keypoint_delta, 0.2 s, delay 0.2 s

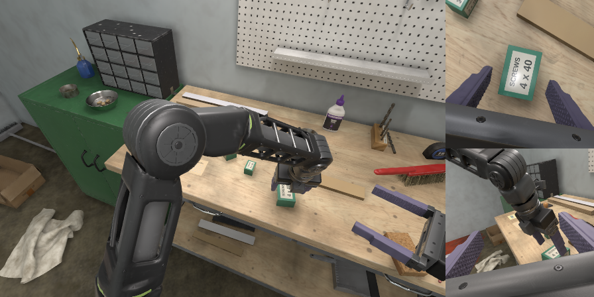R 310 445 278, -75 7 66, 66 0 75, 110. L 204 614 459, 4 94 34, 99 1 -12, 80. Camera 684, 0 69 72, 100 0 0

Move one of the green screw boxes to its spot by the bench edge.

R500500500501500500500500500 L501540516483500503519501498
